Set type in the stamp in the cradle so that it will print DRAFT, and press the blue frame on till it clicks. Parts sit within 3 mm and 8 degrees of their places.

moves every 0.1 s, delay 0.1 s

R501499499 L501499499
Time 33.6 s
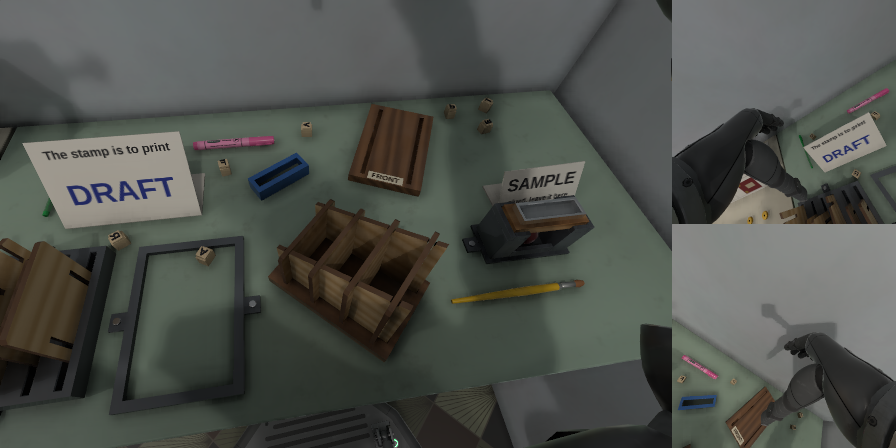C557 R497515362500600500480500598096t515488623i521606624m504606625r487607622l472604602e563511313 L408539318500600500520500402096t515512623i521394624m504394625r487393622l472396602e376549257

Rm500498500
Ri498500500m500481499r500489501l500498501
Ri496500500m500456485r500458494l502476507
Ri495500500m502445462r502437467l506446496
Rm502460457r503450448l507439468
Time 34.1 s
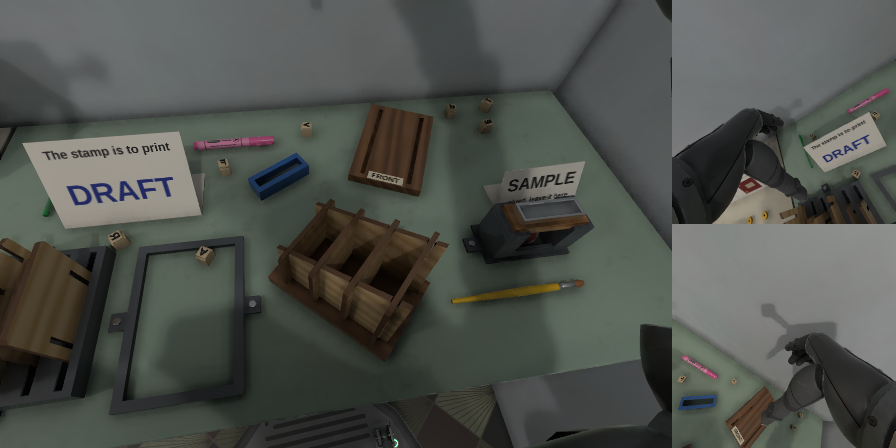C557 R497515362500600500480500598080t515488623i517606624m504560609r488562613l474576609e562511313 L408540318500600500520500402096t515512623i521394624m504394625r487393622l472396602e376549257

R502499499i498500500m502483469l505462455
Rl501489465
Rm500499494l500500486
Rm500500496r500501495l501500495
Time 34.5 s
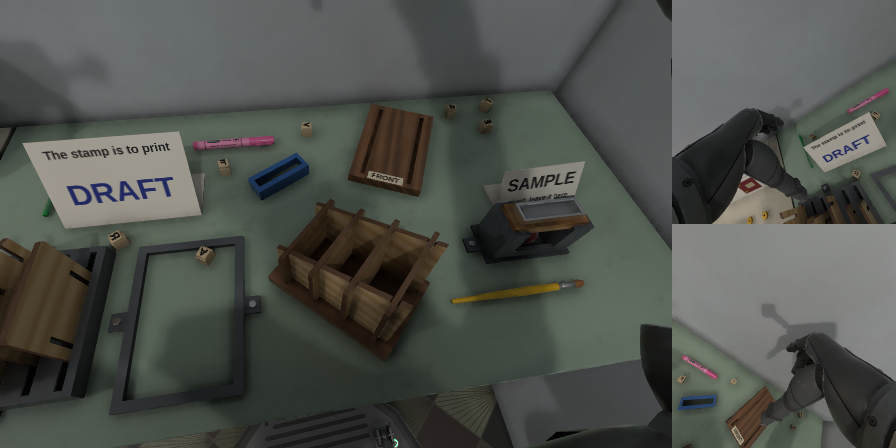C557 R497515362500600500480500598072t515488623i515605624m506544577r490539571l478538563e563511313 L408539318500600500520500402096t515512623i521394624m504394625r487393622l472396602e376549257

Rl501501497
R501500499r500500498l501500498
Rr500500499l500501499e501498500 L502499499e500498496
Le499496493
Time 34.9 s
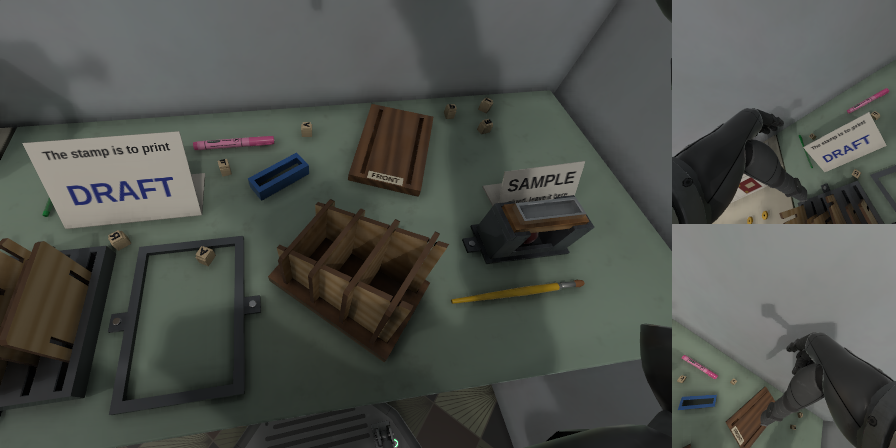C557 R497515362500600500480500598072t515488623i515605624m506544575r490540567l479538560e563511313 L408540318500600500520500402096t515512623i521394624m504394625r487393622l472396602e376549257

R502499499e504494499 L501499499e499494491
Re504495499 Le499495490
Re505493498 L501500500e499493489
Re505492498 Le499491487
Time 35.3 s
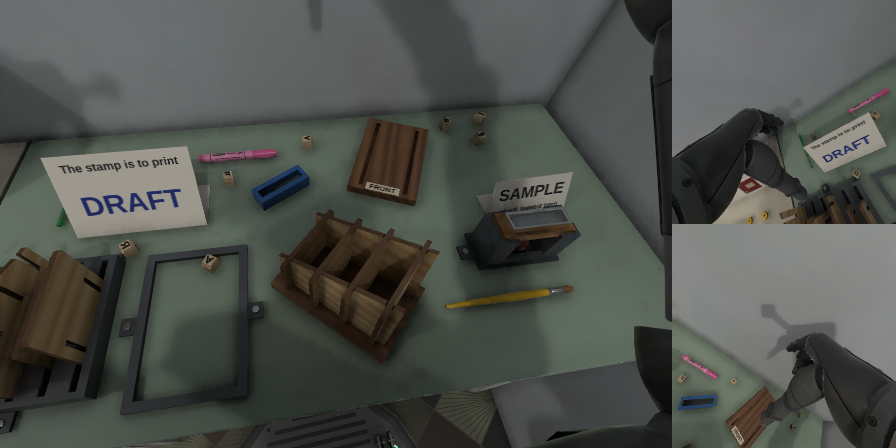C555 R496522365500600500480500598072t515488623i515606624m506544575r490540566l479539560e564515316 L407547322500600500520500402096t515512623i521394624m504394625r487393622l472396602e375553257

Re505491498 Le499490487
Re505490497 Le499488486
Re505490497 Le499488486
Re505490497 Le499488486
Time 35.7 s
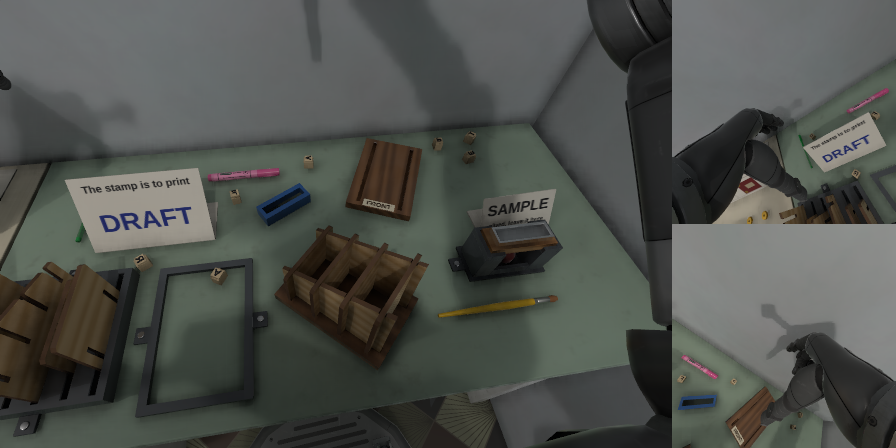C553 R495531370500600500480500598072t515488623i515606624m506544575r490540566l479539560e565521320 L407556327500600500520500402096t515512623i521394624m504394625r487393622l472396602e373558256

Re505490498 Le500488487
Re505489497 Le500487487
R501499499e505489497 Le500486487
Re505489498 Le500486487
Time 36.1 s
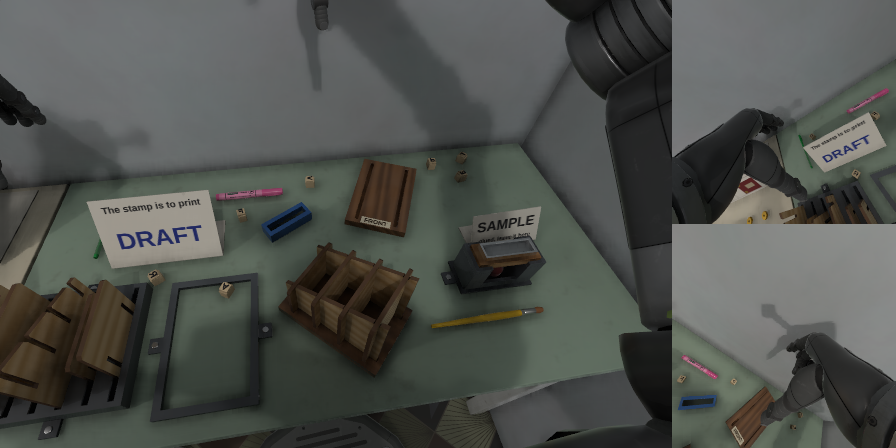C551 R494540374500600500480500598072t515488623i515606624m506544575r490540566l479539560e566526323 L406565330500600500520500402096t515512623i521394624m504394625r487393622l472396602e373562256

Re505488498 Le500485487
Re505488498 Le500484487
R502499499e505488498 Le500484488
Re504488498 L501498499e500484489
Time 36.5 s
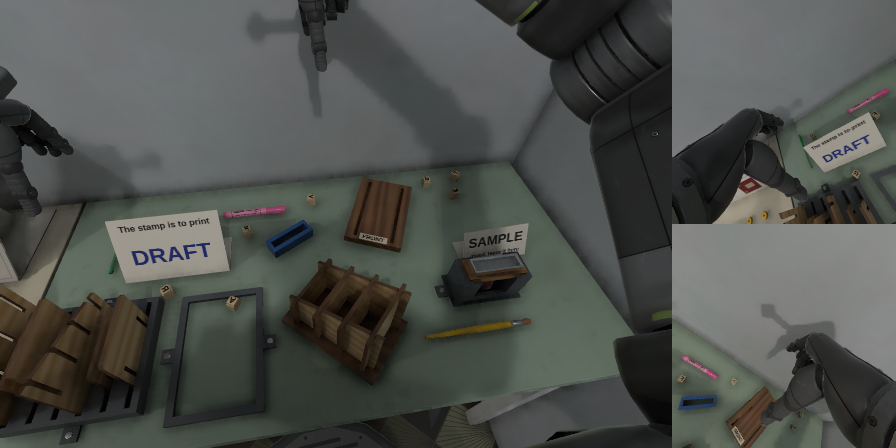C549 R494552378500600500480500598072t515488623i515606624m506544575r490540566l479539560e567532326 L405577334500600500520500402096t515512623i521394624m504394625r487393622l472396602e372567253

R501499499e503490498 Le500486491
Re502492499 Le500489493
R501498499e502493499 Le500492495
Re502494499 Le500493496
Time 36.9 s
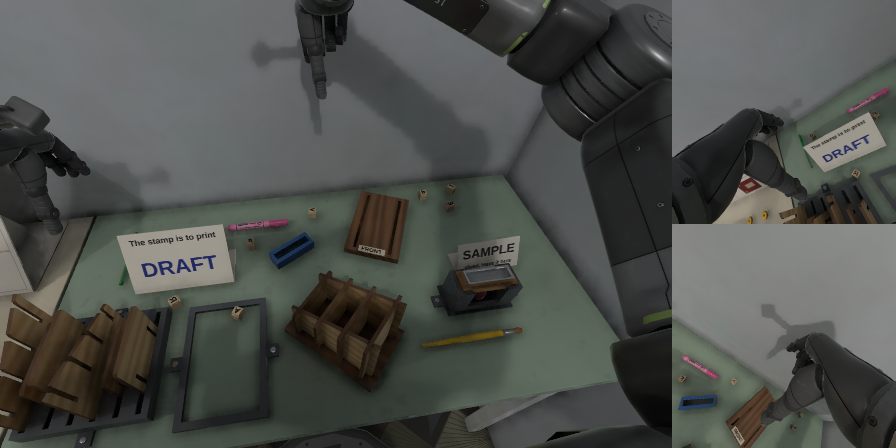C548 R493559379500600500480500598072t515488623i515606624m506544575r490540566l479539560e568535327 L404584336500600500521500402096t515512623i521394624m504394625r487393622l472396602e371569252

hold
R502498499e501498500 L502497499e500496499
hold
hold
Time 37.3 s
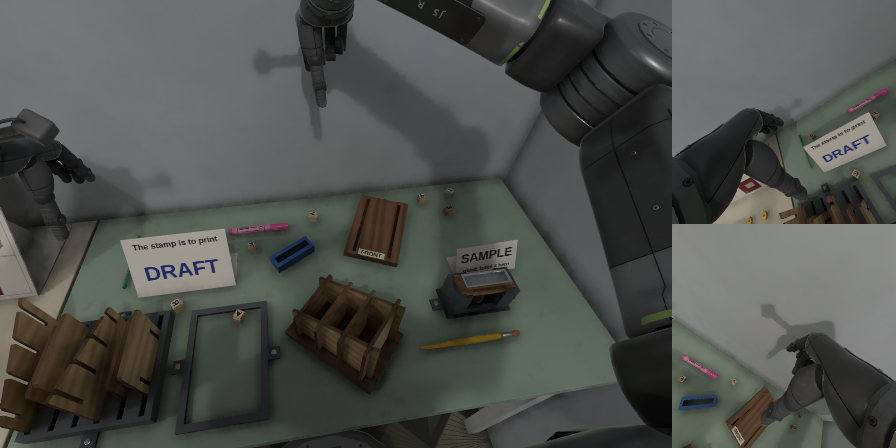C548 R493561380500600500480500598072t515488623i515606624m506544575r490540566l479539560e568537327 L404586336500600500521500402096t515512623i521394624m504394625r487393622l472396602e371570251

hold
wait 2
R510507501500503500500t500505501i500495501
R521517504500506500500t500511502i500490502
R534529508500510500500t500511501i500488501
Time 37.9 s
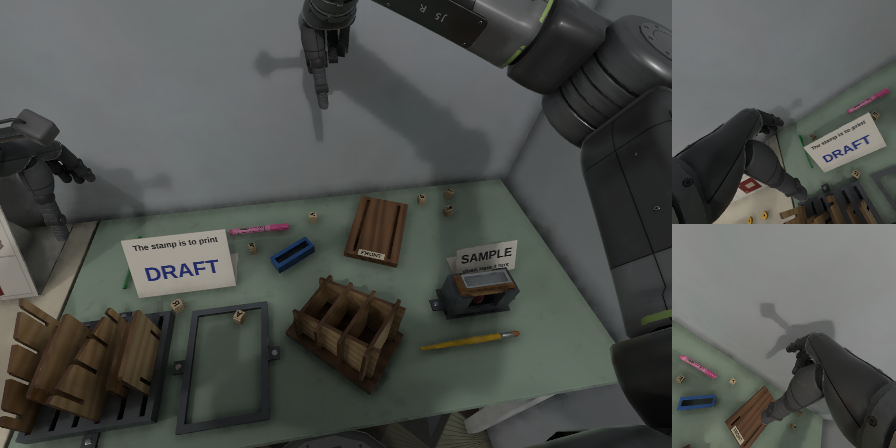C548 R496564381500600500483500599064t515493624i515600625m506544575r490540566l479539560e571538327 L405586336500600500521500402096t515512623i521394624m504394625r487393622l472396602e371569251

R543537511500513501500t500513500i500487500
R548543512500515501500t500510500i500489500
R551546513500516500500t500511500i500488500
R551545512500516500500t500512500i500488500
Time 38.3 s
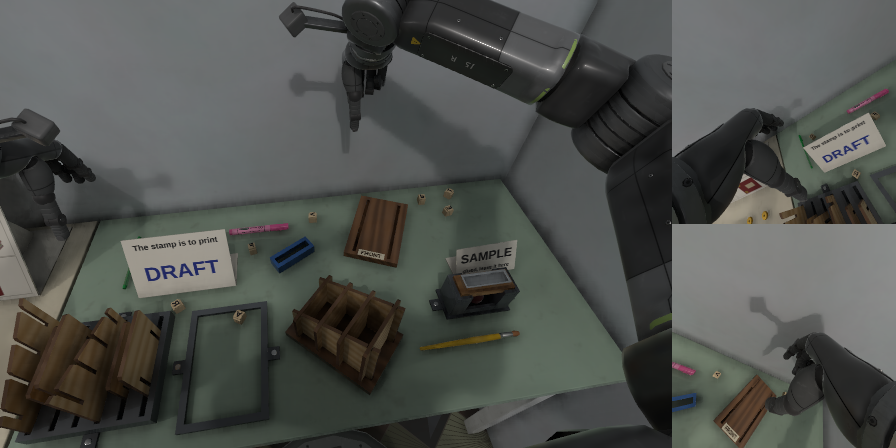C548 R514580386500600500502500600042t515507625i516584626m506544575r490540566l479539560e583546324 L404585336500600500521500402096t515512623i521394624m504394625r487393622l472396602e371569251

R552547512500516500500t500511500i500488500
R551546513500516500500t500510500i500495500
R552547513500516499500t500508500i500495500
R551546513501516500500t500502499i500494499m500500499r500500499l500500499
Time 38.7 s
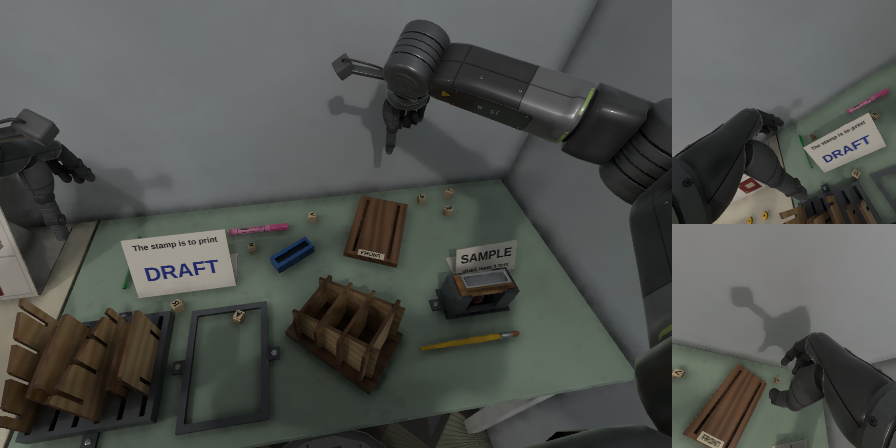C548 R534599391500600499524501597024t515520625i516574626m506544575r490540566l479539560e592554320 L404585336500600500521500402096t515512623i521394624m504394625r487393622l472396602e371569251

R551546513501516500500t501515496i502479495m500500497r500500497l500500498
R551546513500516500500t500502500i500498500m501500500r499500500l500500499
R550546513500516500500t501514497i501490497m500500499r500500499l500500499
R551547512500516500500t499494501i498510502m500500502r500500501l500500501
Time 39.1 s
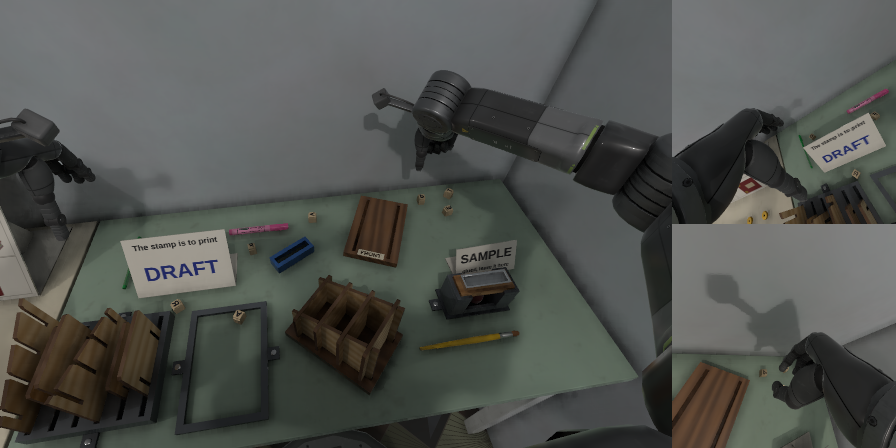C548 R554618396499600500545501589010t516529623i516563624m507544573r490540565l479539558e597562316 L404585336500600500521500402096t515512623i521394624m504394625r487393622l472396602e371569251

R550546512501515500500t499494501r500500501
R547543512501514499500
R542539511501514499500
R532529508500511500500
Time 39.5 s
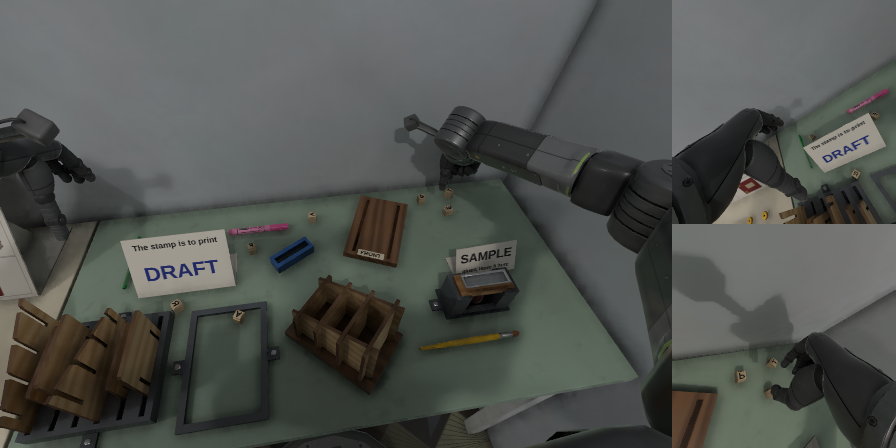C548 R572636401500600500562500579019t515523624i515570625m506544575r490540566l478539559e596568315 L404585336500600500521500402096t515512623i521394624m504394625r487393622l472396602e371569251

R522519505501507500500
R511508502501503500500
hold
R500499499
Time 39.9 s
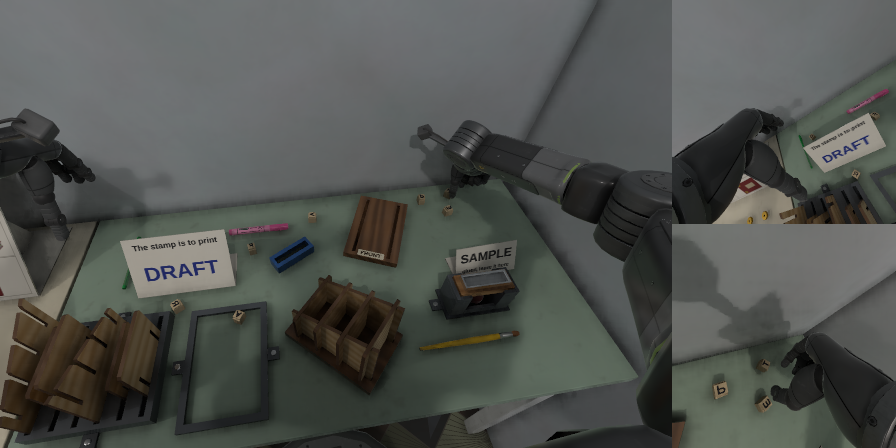C548 R578641403499600500567500574020t514523624i515570625m506544575r490540566l478539559e595571315 L404585336500600500521500402096t515512623i521394624m504394625r487393622l472396602e371569251

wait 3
R500498499
R500497498
hold
hold
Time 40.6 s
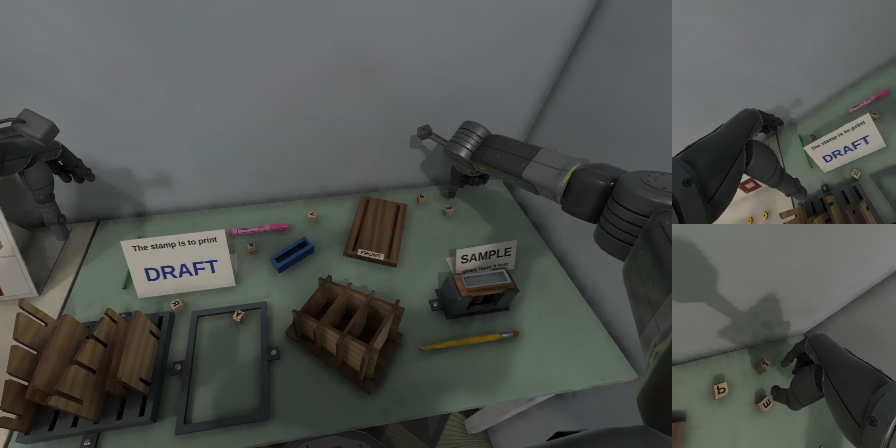C548 R578641403500600500567500574020t514523624i515570625m506544575r490540566l478539559e596571315 L404585336500600500521500402096t515512623i521394624m504394625r487393622l472396602e371569251

hold
R498501507500499500500t500503500i500498500
R497504515500498500500
R496510517500497500500t501507499i501494499m500500498r500500498l501500499
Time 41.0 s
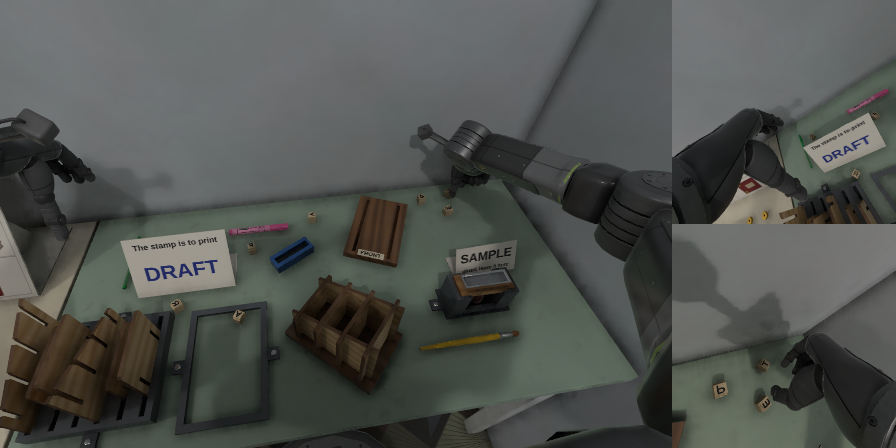C548 R578641404500600500567500575019t515523624i515570625m506544575r490540566l478539559e595571316 L404585336500600500521500402096t515512623i521394624m504394625r487393622l472396602e371569252

R497515514500497500500t501500500i500500501m499500500r500500501l501500500
R498519508t500503500i500497500m500500499r500500499
R499518504t500499501i500500501m500500501r500500501l500500501
R500512501t500503501i500494500
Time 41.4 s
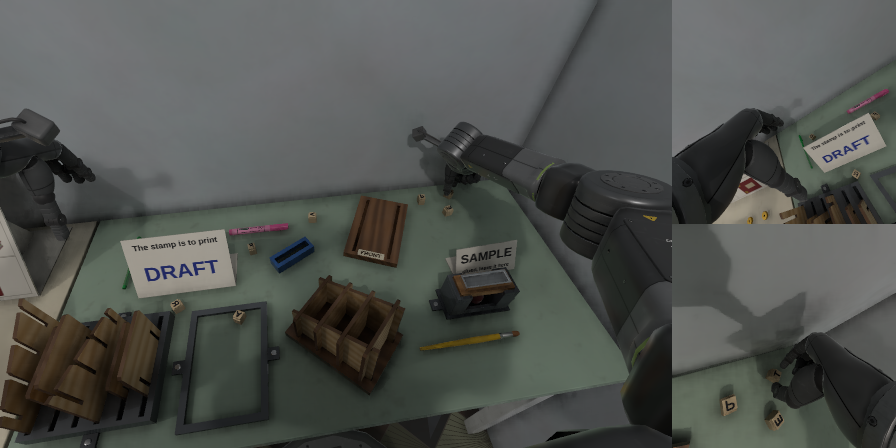C548 R577648410499600500564501577013t515527624i515567625m506543573r490540566l479539559e585575319 L404585336500600500521500402096t515512623i521394624m504394625r487393622l472396602e371569251

Rt500504500i500495500
Rt500506500i500493500
Rt500506500i501494500
Ri501494500
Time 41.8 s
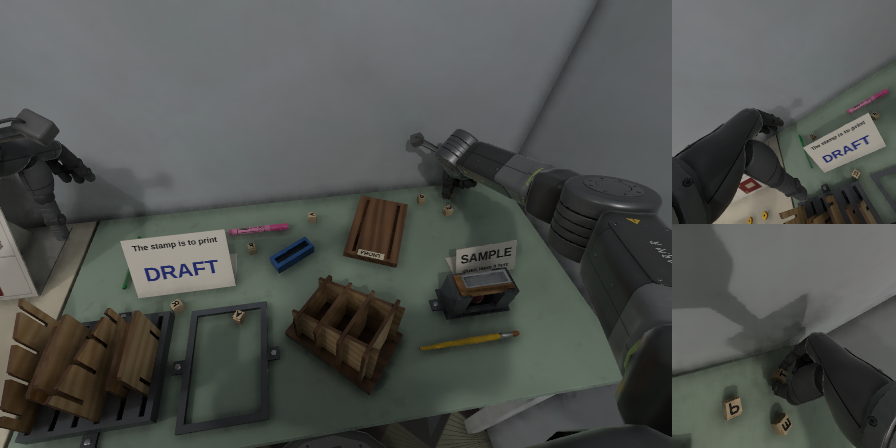C548 R577651410499600500564500577006t515532625i516561626m506543574r490540566l479539560e584576319 L404585336500600500521500402096t515512623i521394624m504394625r487393622l472396602e371569251

Rt500502499i500496499
Rt501507497i501492497m500500498r500500498l500500498
R500500499t501512496i502489495m500500497r500500497l501500497
Ri502489496m500500497r500500497
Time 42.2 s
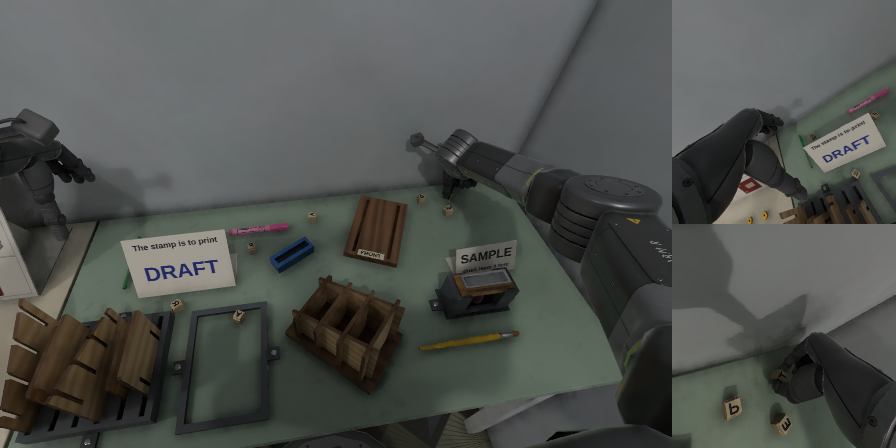C548 R577651410500600500564500577004t515532624i516559626m506544573r490540565l479539559e584576319 L404585336500600500521500402096t515512623i521394624m504394625r487393622l472396602e371569251

R500493498t501512496m500500497r500500497l501501497
R499483496m500500497r500500497
R497470490i501488496m500500497r500500497l500500498
R491461479t501511497m500500497r500500497l500500498
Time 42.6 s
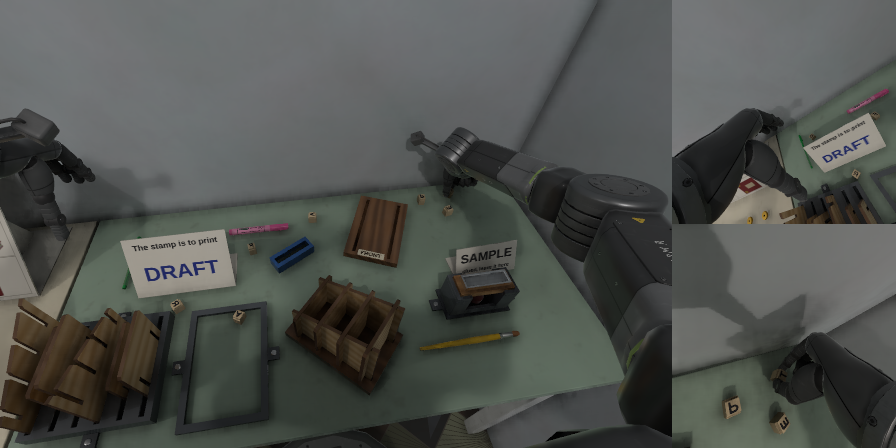C548 R576647409500600500564500577004t515533624i516559626m506544569r490540561l479540555e588573318 L404585336500600500521500402096t515512623i521394624m504394625r487393622l472396602e371569251

R487455469
R483454460m500500497r500501497l500501498
R482455458499499500500
R482460459m500500497l500501498
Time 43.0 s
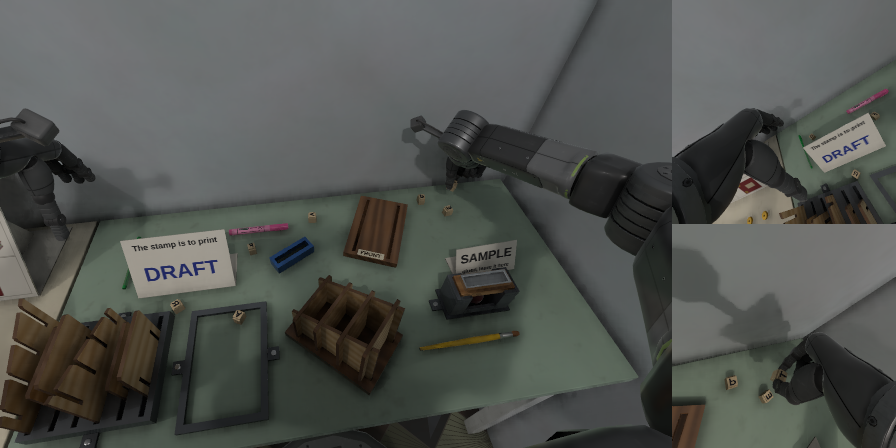C548 R571630397500600501564499577004t515533624i516559625m506544566r490540558l478540553e602565313 L404585336500600500521500402096t515512623i521394624m504394625r487393622l472396602e371569251

R485468466
R489477475m500501498r500501499l500501499
R494485485
R497492492
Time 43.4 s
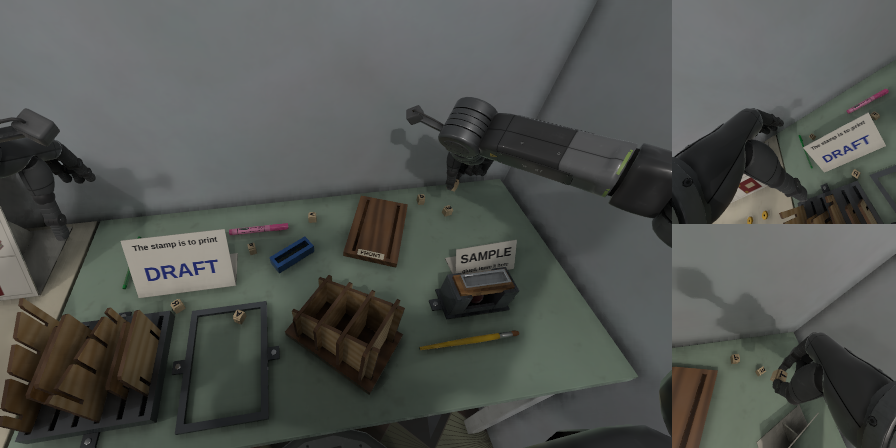C548 R566619385500600500563500577004t515533624i516559625m506545563r490541557l478541551e607561310 L404585337500600500521500402096t515512623i521394624m504394625r487393622l472396602e371569252

Rm500500499r499501499
hold
hold
B500502503
B500507512
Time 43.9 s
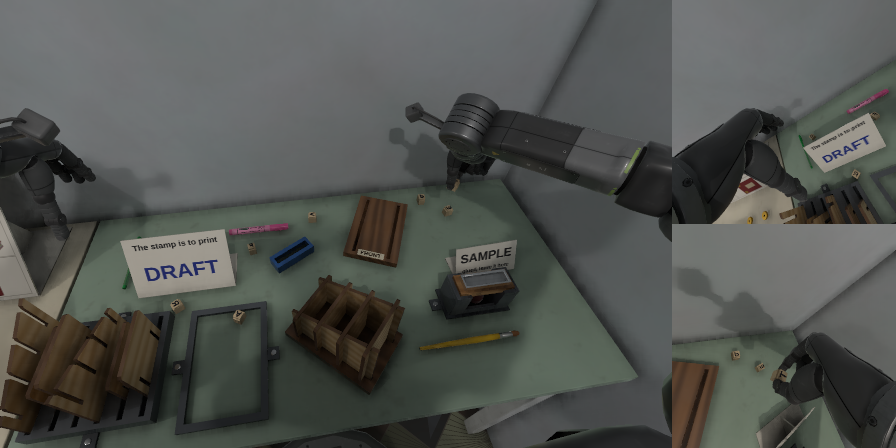C548 R565618384500600500563500577004t515533624i516559625m507545563r490542556l478542551e606561310 L404585337500600500521500402096t515512623i521394624m504394625r487393622l472396602e371569251

B500515526
L497500498 B500524540
B500531552
B500537562
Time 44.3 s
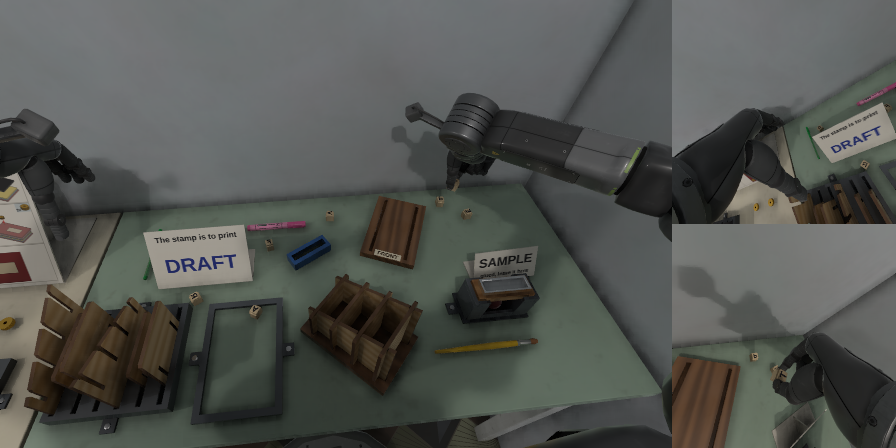C548 R564618384499600500563501577004t515533624i516559625m507545562r490542556l478542551e605561309 L404585336500600500521500402096t515512623i521394624m504394625r487393622l472396602e369569251

B499541570
B498544575
B498545578
B498545577
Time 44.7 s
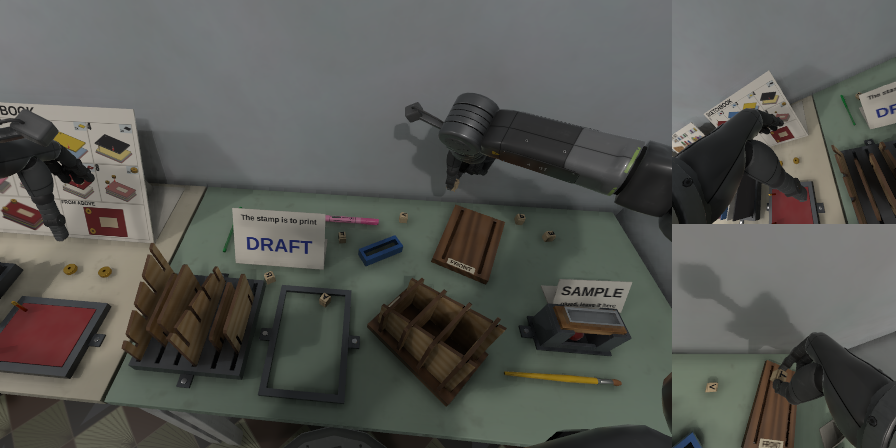C548 R565618384500600499563501577004t515533624i516559625m507545562r490542556l478542551e607561309 L404586336500600500521500402096t515512623i521394624m504394625r487393622l472396602e371569251

B499542572
B499540568
B499535560
B499529548
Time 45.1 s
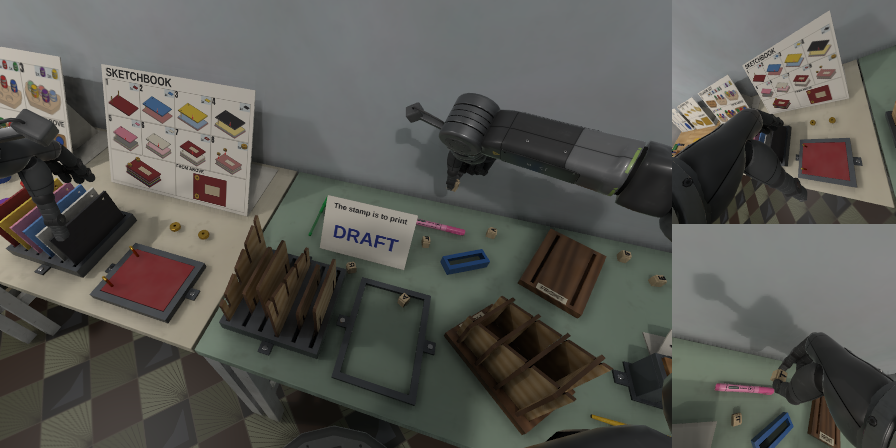C548 R565618384500600500563500577004t515533624i516559625m507545562r490542556l478542551e607561309 L405586336500600500521500402096t515512623i521394624m504394625r487393622l472396602e371569251

B500521536
B500513523
hold
hold
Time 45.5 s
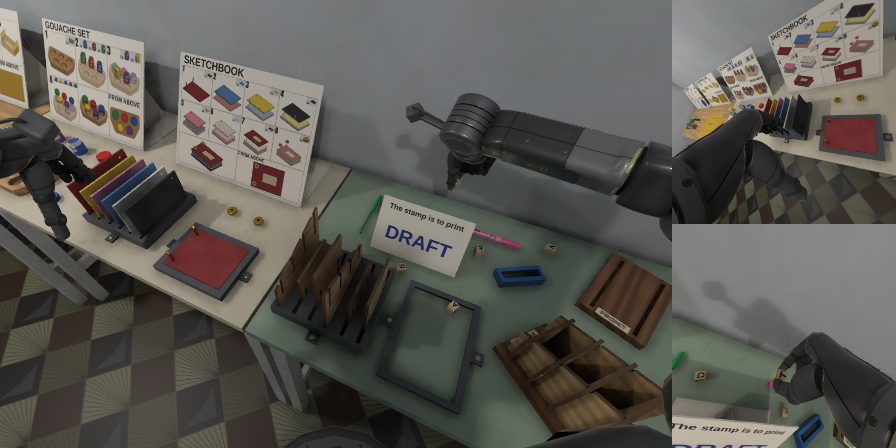C548 R566618384500600500563500577004t515533624i516559625m507545562r490542556l478542551e608561310 L405586337501600500521500402096t515512623i521394624m504394625r487393622l472396602e372570252

hold
hold
hold
R498498499
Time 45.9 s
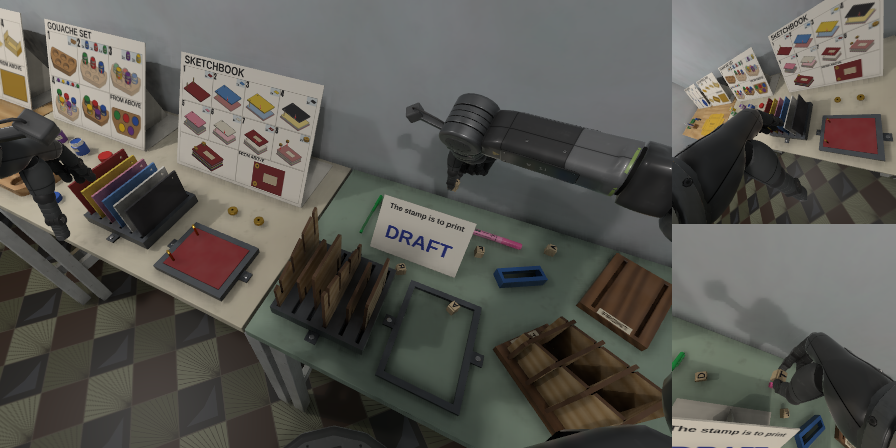C548 R565618384500600500563501577004t515533624i516559625m507545562r490542556l478542551e606561309 L404585336500600500521500402096t515512623i521394624m504394625r487393622l472396602e370569251

hold
hold
hold
R511499492500503500500
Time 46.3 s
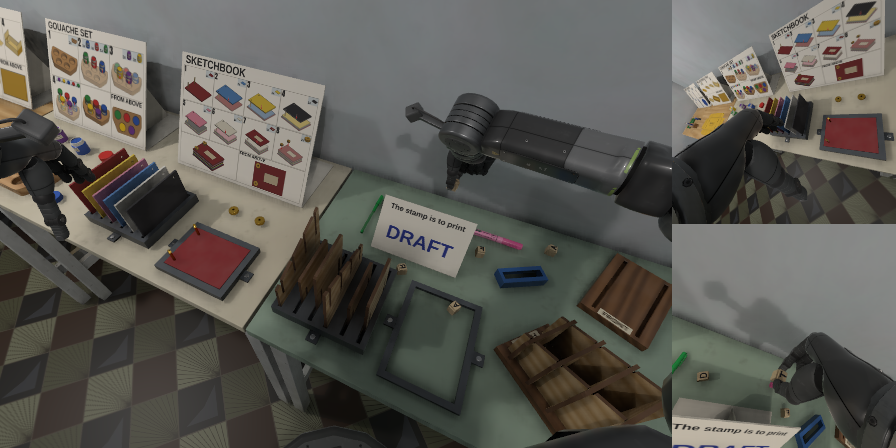C548 R565618384500600500563500577004t515533624i516559625m507545562r490542556l478542551e607561310 L404586336500600500521500402096t515512623i521394624m504394625r487393622l472396602e371569252

R523498483500507500500
R538497472500512500500
R547497463500515500500
R554498457500518500500
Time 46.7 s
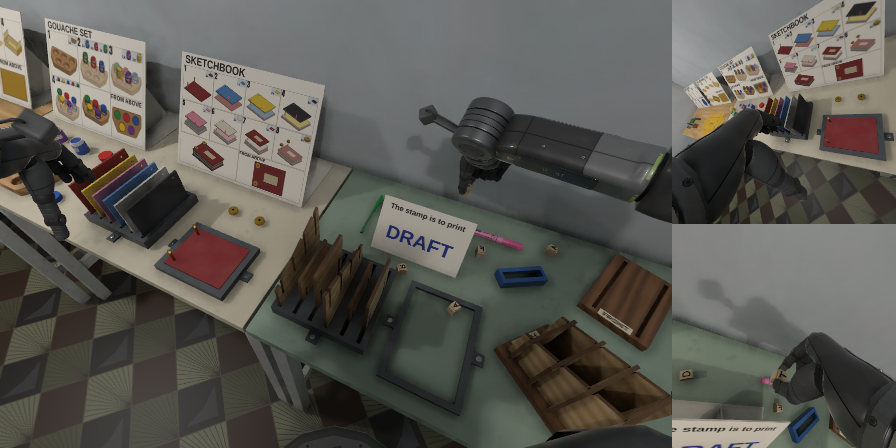C548 R575618377500600500572500570004t515533624i516559625m507545562r490542556l478542551e616560301 L404586336500600500521500402096t515512623i521394624m504394625r487393622l472396602e371569251

R555498454500519500500
R554498452500519500500
R551498451500519500500
R550498448499520500500
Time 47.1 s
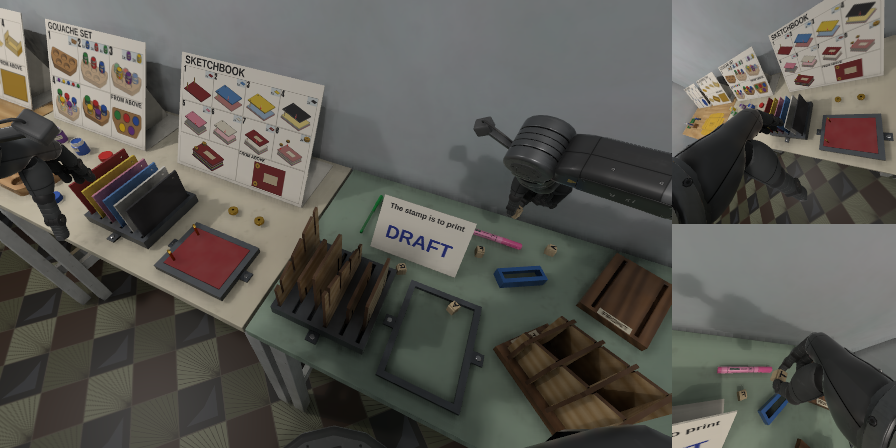C548 R597617359499600501587500550004t515533624i516559625m507545562r490542556l478542551e627556284 L404585337500600500521500402096t515512623i521394624m504394625r487393622l472396602e371569252

R548498447499520500500
R547498445499519500500
R545499443499519500500
R544499442499520500500
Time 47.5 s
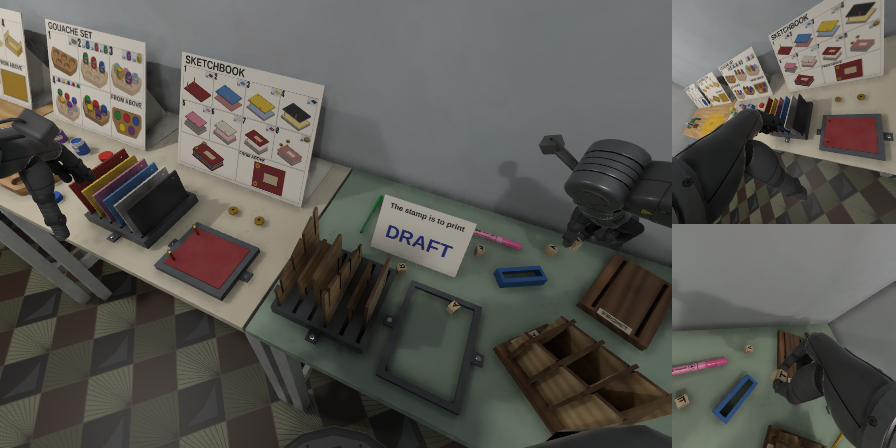C548 R616617338499600501597501525004t515533624i516559625m507545562r490542556l478542551e635549265 L404585337500600500521500402096t515512623i521394624m504394625r487393622l472396602e371570252

R541500441499520500500e507482447
R539500440500520499500e503483447
R536500439500519500500e498483449
R535500438499519500500e495481449
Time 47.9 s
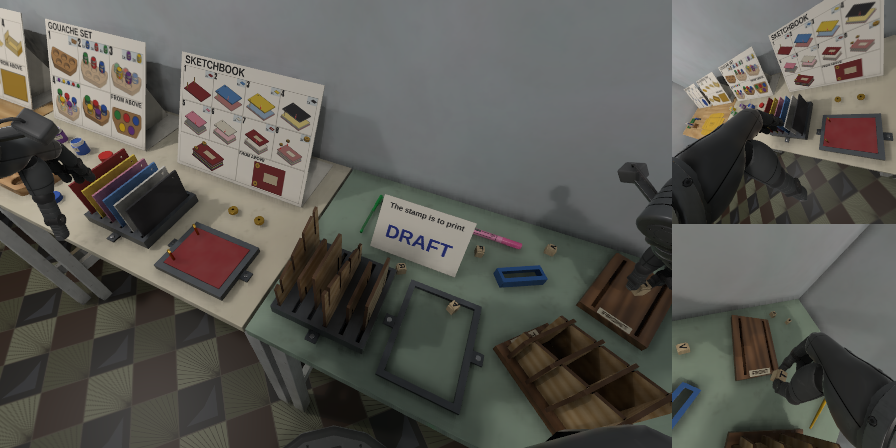C548 R632617315500600501600500498004t515533624i516559625m507545562r490542556l478542551e636542244 L404585337500600500521500402096t515512623i521394624m504394625r487393622l472396602e370569252

R533501437499519500500e491482451
R530502437499519500500e489483451
R528503437499519500500e486484454
R526505439500518500500e484486459
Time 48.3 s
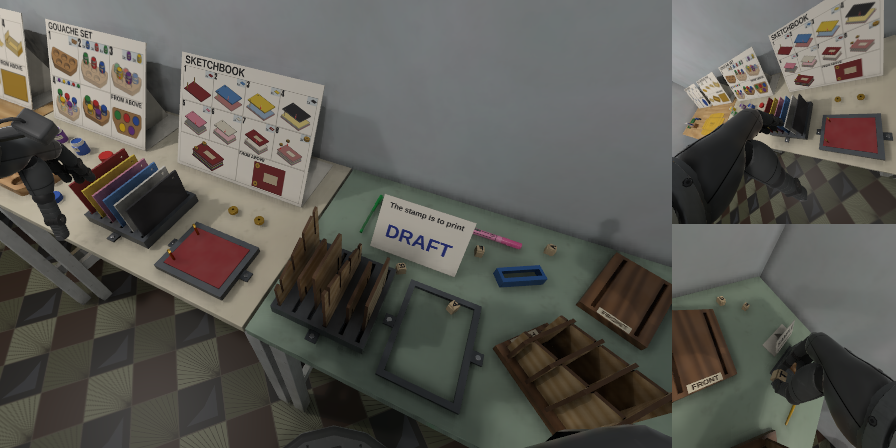C548 R645618290499600500596501472004t515533624i516559625m507545562r490542556l478542551e632535224 L404585337500600500521500402096t515512623i521394624m504394625r487393622l472396602e370569252

R522507444500516499500e484489464
R515508458499512499500
R509508473499507500500
R504506489499503500500
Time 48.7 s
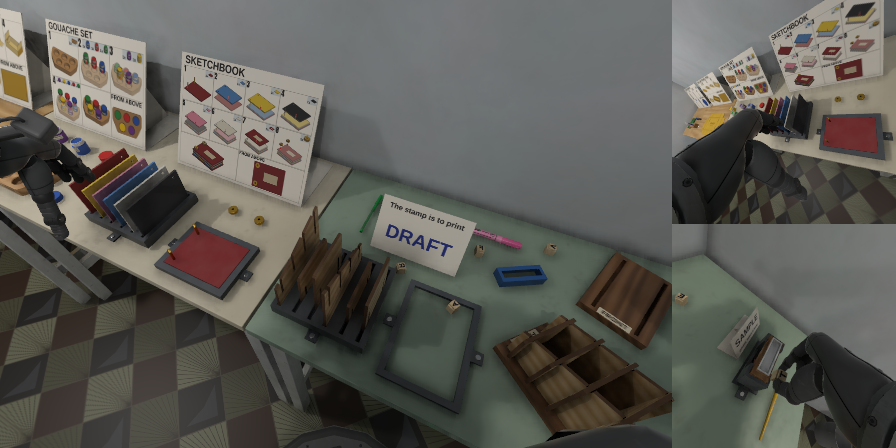C548 R653621271500600501589500455004t515533624i516559625m507545562r490542556l478542551e627532215 L404585337500600500521500402096t515512623i521394624m504394625r487393622l472396602e370569253

R501502497
hold
hold
hold
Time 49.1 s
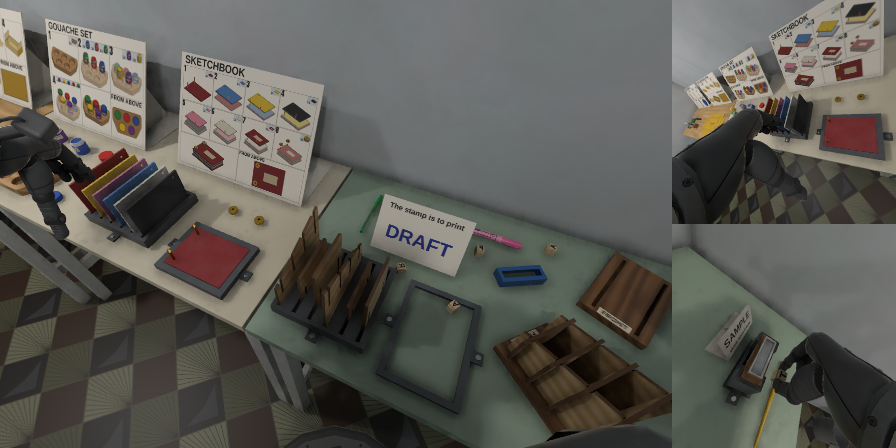C548 R654622267500600500588500452004t515533624i516559625m507545562r490542556l478542551e627531214 L404585337500600500521500402096t515512623i521394624m504394625r487393622l472396602e370569252

hold
hold
R499499503
hold
hold
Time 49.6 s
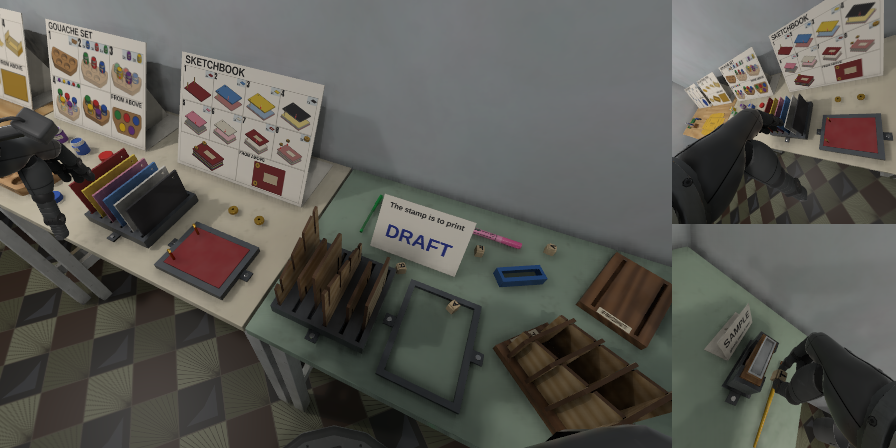C548 R654622268500600500588500452004t515533624i516559625m507545562r490542556l478542551e627531215 L404585337500600500521500402096t515512623i521394624m504394625r487393622l472396602e370569252

hold
R505499506
R511501512
R513506515500499500500
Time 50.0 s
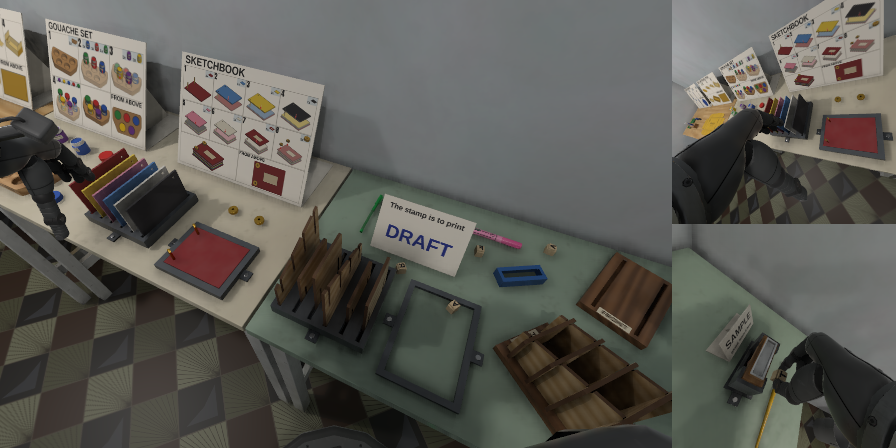C548 R656622270500600500588500452004t515533624i516559625m507545562r490542556l478542551e628532216 L404585337500600500521500402096t515512623i521394624m504394625r487393622l472396602e371569253

R511511513
R507513508e506509509
R503511504
R500509501
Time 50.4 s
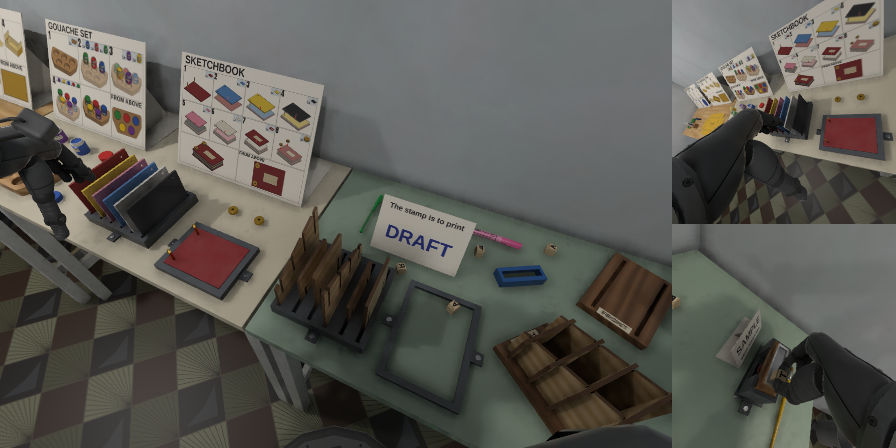C548 R659627273499600500588500453004t515533624i516559625m507545562r490542556l478542551e630534220 L404585337500600500521500402096t515512623i521394624m504394625r487393622l472396602e370570252

R498508500
R497507501
R497505502500499499500
R498503502
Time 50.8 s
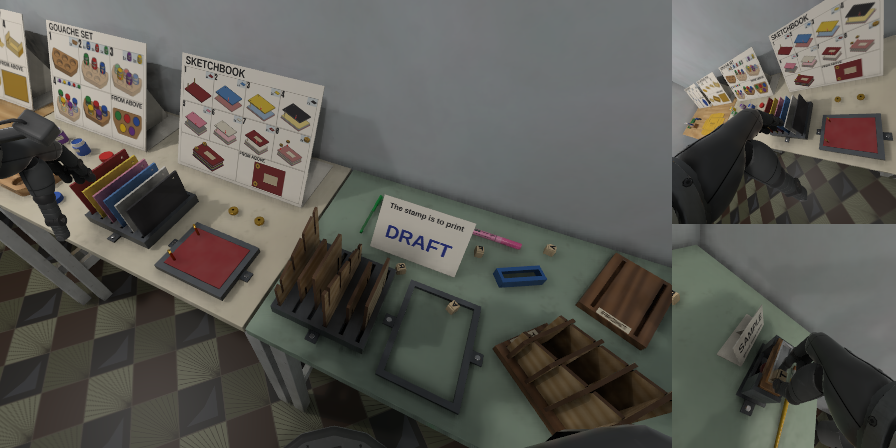C548 R659631273500600500588500453004t515533624i516559625m507545562r490542556l478542551e631536222 L404585337500600500521500402096t515512623i521394624m504394625r487393622l472396602e370570252

R498500501500500500500
hold
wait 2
Rt501506498i501494498
Rt501500500i500499500
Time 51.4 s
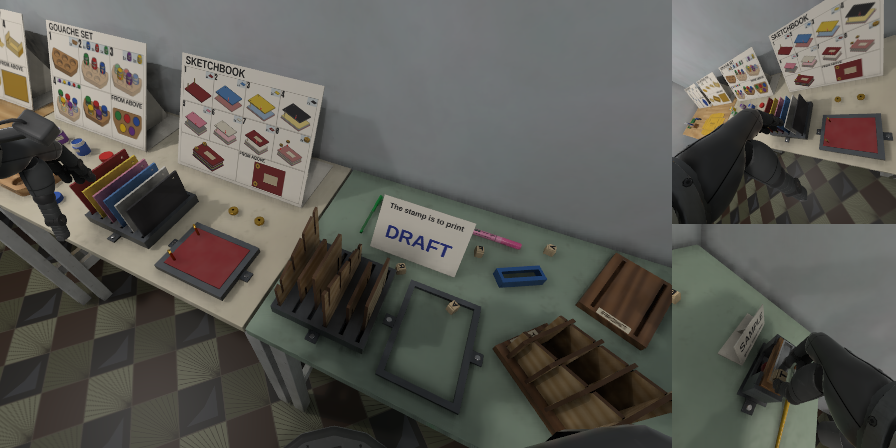C548 R658631273500600500589500454007t515531624i516560626m507545562r490542556l478542551e631536222 L404585337500600500521500402096t515512623i521394624m504394625r487393622l472396602e370570252

Rt500499500i500501500
Rt500498500i500501500
Rt500498500i500502500
Rt500497500i500503500
Rt500496500i499504500
Rt500498500i499504500m500500501r500500501l500500501
Rm500499505r500500503l501498503
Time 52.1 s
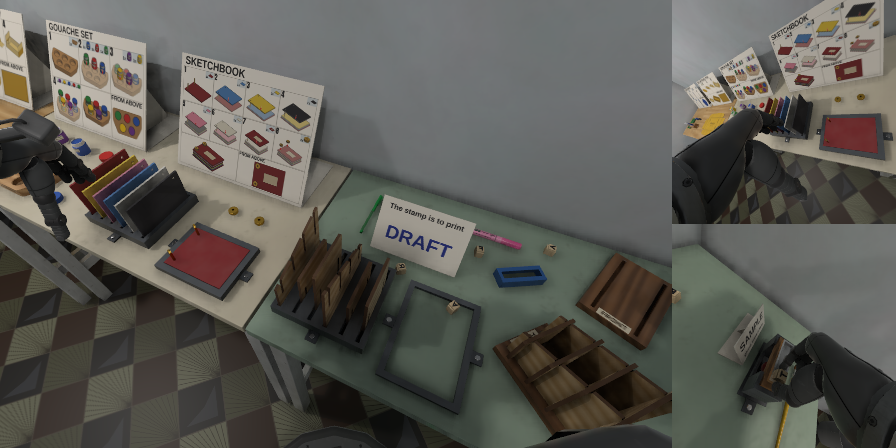C548 R658631273500600500589500453012t515528624i515564626m507545562r490542556l478542551e631536222 L404585337500600500521500402096t515512623i521394624m504394625r487393622l472396602e370570252

Rm500499504r500499504l501498505
R499494502t500496500i500504500m500499507r500498506l500499503
R499484503500499500500t500495500i500505499m500500505r500500504l500500502
R496480511500495500500r500501503l500500502e497497493
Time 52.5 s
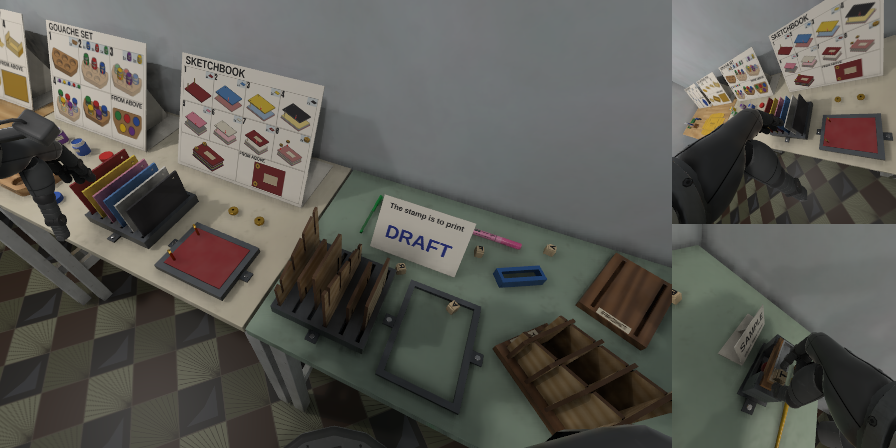C548 R658629274500600500589500454017t515525624i515569626m507543570r490541562l478540556e631535222 L404585337500600500521500402096t515512623i521394624m504394625r487393622l472396602e370570252

R492483524500489500500i500502500m500500502r500500502
R485490541500482500500m500500502r500500502
R481496554500475500500m500500502l501500502e509506526
R476500561500471500500m500500502r500500502e510510531
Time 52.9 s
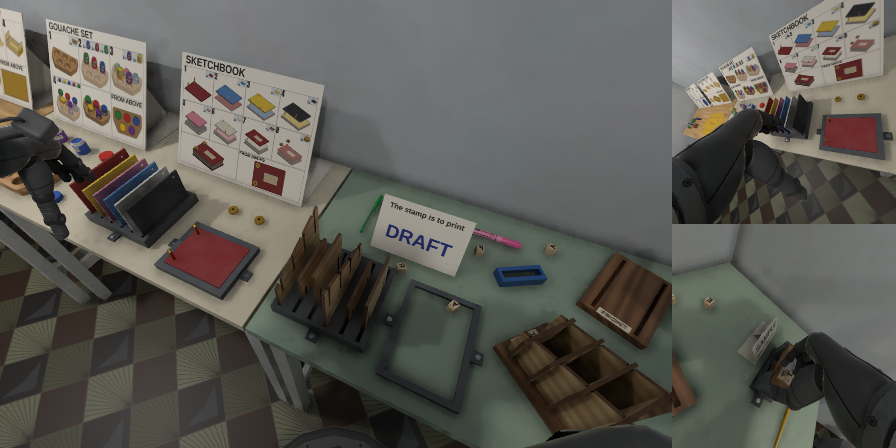C548 R654624288500600500597500475020t515523624i515571626m507543572r490541565l478540558e632536227 L404585337500600500521500402096t515512623i521394624m504394625r487393622l472396602e371569253

R472503561500470500500e509511533
R468504560500469499500r500499501l500499501e508510533
R466505557500469500500e506511533
R463505555501469500500e504513533
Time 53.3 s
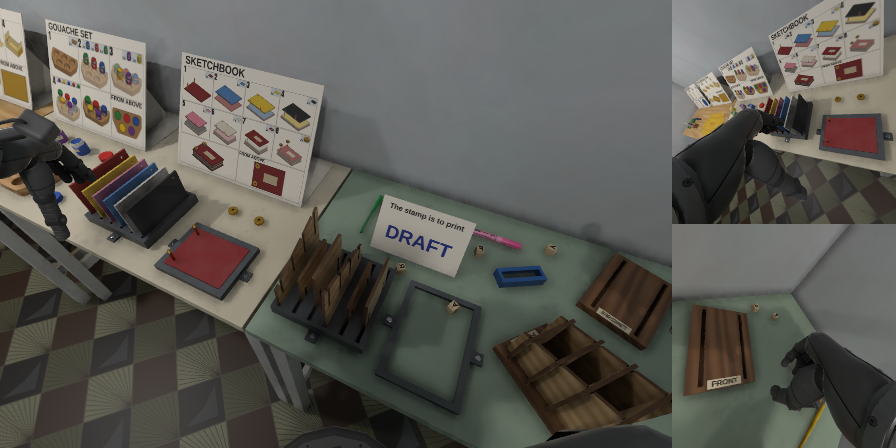C548 R642626311500600499599500517020t515523624i515571626m507543573r490540566l478539559e635540240 L404585337500600500521500402096t515512623i521394624m504394625r487393622l472396602e370570252

R461507554501469500500
R458508552501469500500
R455509550500469500500
R453509546500470500500
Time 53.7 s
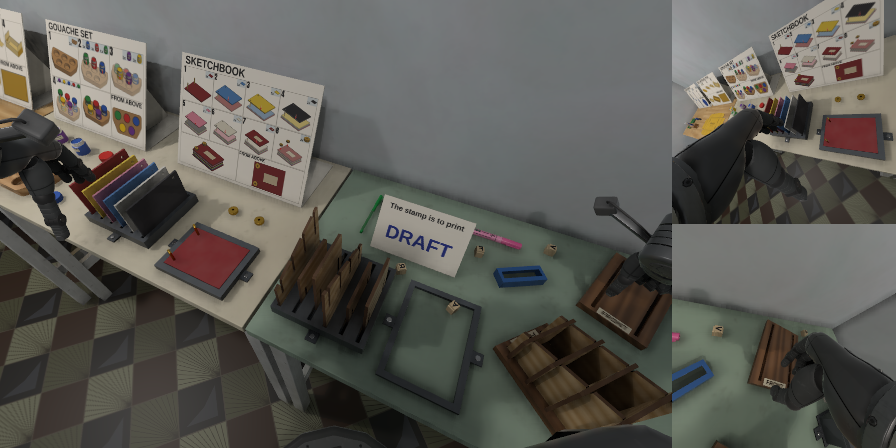C548 R626630332500600500583500556020t515523624i515571626m507543573r490540566l478539560e636546254 L404585337500600500521500402096t515512623i521394624m504394625r487393622l472396602e370569252

R451510543501470500500
R449511541501469500500
R447513539501470500500
R447514535500472500500
